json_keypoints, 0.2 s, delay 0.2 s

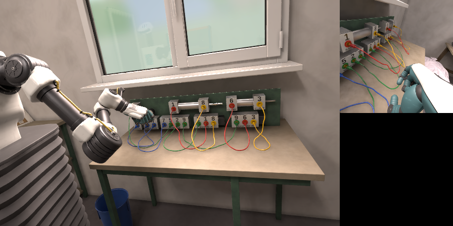R 328 -458 153, 35 -12 -93, -15 -99 7, 14, tips 17 26 107, 17 68 108, 6 43 74, -10 41 66, -21 39 59. Base. Camera -593 -681 478, 95 10 -29, 6 -99 -14
{"arm": {"points": [286.2, -442.7, 264.7, 330.6, -440.8, 152.0, 325.5, -474.4, 154.5], "thumb": [17.3, 26.4, 106.6], "index": [17.2, 67.6, 107.6], "middle": [6.0, 43.3, 73.9], "ring": [-9.8, 40.5, 65.8], "little": [-21.1, 38.6, 59.2]}, "base": [0.0, 0.0, 0.000]}

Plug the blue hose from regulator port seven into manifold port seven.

{"done": true}
